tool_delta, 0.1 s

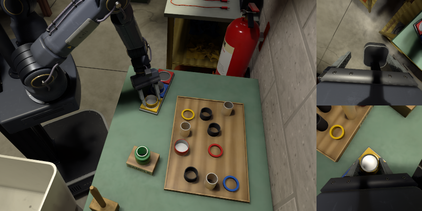R -35 828 648, 23 87 -44, -89 0 -45, 57. L -227 627 1044, 0 100 0, 43 0 -90, 110. Base. Camera 870, 0 80 60, 100 1 0

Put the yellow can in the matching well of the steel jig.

R500500500500500500508 L500500500500500500500 B500500500
